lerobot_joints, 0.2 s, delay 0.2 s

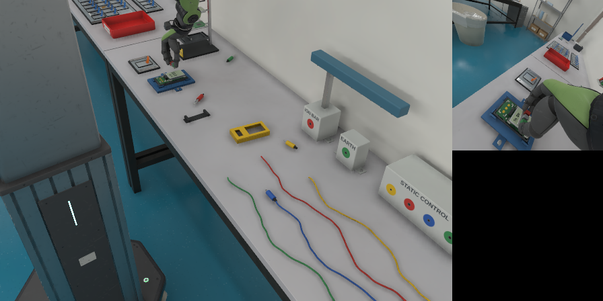R joints -62 84 82 13 85, 252 -543 884, -15 7 -99, 99 4 -15, 25, tips 15 25 124, 23 64 125, 6 65 125, -11 43 56. Torso joints 837. Base. Camera -1006 122 1635, 63 -45 -64, -58 -81 0
{"j1.pos": -62.1, "j2.pos": 84.4, "j3.pos": 81.9, "j4.pos": 13.0, "j5.pos": 85.0, "grip.pos": 26, "thumb_x.pos": 15.3, "thumb_y.pos": 25.0, "thumb_z.pos": 124.4, "index_x.pos": 23.4, "index_y.pos": 63.9, "index_z.pos": 125.1, "middle_x.pos": 6.5, "middle_y.pos": 65.4, "middle_z.pos": 125.1, "ring_x.pos": -10.7, "ring_y.pos": 42.9, "ring_z.pos": 55.8, "t1.pos": 837.3, "forward.pos": 0.0, "left.pos": 0.0, "turn_left.pos": 0.0}

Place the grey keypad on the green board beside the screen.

{"j1.pos": -61.9, "j2.pos": 85.1, "j3.pos": 97.4, "j4.pos": -10.8, "j5.pos": 87.2, "grip.pos": 10, "thumb_x.pos": 15.3, "thumb_y.pos": 38.0, "thumb_z.pos": 121.4, "index_x.pos": 23.4, "index_y.pos": 58.9, "index_z.pos": 124.1, "middle_x.pos": 6.3, "middle_y.pos": 58.5, "middle_z.pos": 122.4, "ring_x.pos": -10.8, "ring_y.pos": 42.9, "ring_z.pos": 55.7, "t1.pos": 837.4, "forward.pos": 0.0, "left.pos": 0.0, "turn_left.pos": 0.0}
